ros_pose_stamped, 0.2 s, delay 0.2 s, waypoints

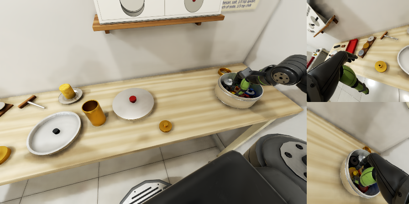R 291 -543 62, 4 -2 -100, 88 -46 5, 9, tips 15 29 124, 15 64 126, 7 43 72, -10 39 64, -22 40 59. L 383 424 197, 3 1 -100, -89 -46 -3, 96, tips 15 12 123, 21 -106 124, 4 -106 125, -13 -107 122, -28 -104 102. Base. Camera 89 -35 452, 59 -29 -75, -44 -90 0
right_pose: {position: {x: 0.2906, y: -0.5433, z: 0.0621}, orientation: {x: 0.856, y: 0.517, z: 0.012, w: 0.020}}
right_gripper: {position: 0.0094}
right_thumb: {thumb_x: 0.0147, thumb_y: 0.0294, thumb_z: 0.1243}
right_index: {index_x: 0.0153, index_y: 0.0644, index_z: 0.1257}
right_middle: {middle_x: 0.0065, middle_y: 0.0431, middle_z: 0.0716}
right_ring: {ring_x: -0.0101, ring_y: 0.0391, ring_z: 0.0645}
right_little: {little_x: -0.0217, little_y: 0.0397, little_z: 0.0586}
left_pose: {position: {x: 0.3825, y: 0.4238, z: 0.1965}, orientation: {x: -0.854, y: 0.521, z: -0.011, w: 0.013}}
left_gripper: {position: 0.0960}
left_thumb: {thumb_x: 0.0151, thumb_y: 0.0120, thumb_z: 0.1231}
left_index: {index_x: 0.0211, index_y: -0.1056, index_z: 0.1242}
left_middle: {middle_x: 0.0040, middle_y: -0.1062, middle_z: 0.1253}
left_ring: {ring_x: -0.0126, ring_y: -0.1069, ring_z: 0.1215}
left_little: {little_x: -0.0281, little_y: -0.1044, little_z: 0.1022}
base: {forward: 0.0000, left: 0.0000, turn_left: 0.000}

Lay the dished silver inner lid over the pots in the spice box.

right_pose: {position: {x: 0.3037, y: -0.5164, z: 0.1321}, orientation: {x: 0.856, y: 0.517, z: 0.011, w: 0.020}}
right_gripper: {position: 0.0102}
right_thumb: {thumb_x: 0.0149, thumb_y: 0.0293, thumb_z: 0.1243}
right_index: {index_x: 0.0145, index_y: 0.0634, index_z: 0.1256}
right_middle: {middle_x: 0.0065, middle_y: 0.0432, middle_z: 0.0729}
right_little: {little_x: -0.0207, little_y: 0.0387, little_z: 0.0597}
left_pose: {position: {x: 0.3830, y: 0.4241, z: 0.1961}, orientation: {x: -0.853, y: 0.521, z: -0.011, w: 0.012}}
base: {forward: 0.0001, left: 0.0004, turn_left: 0.000}
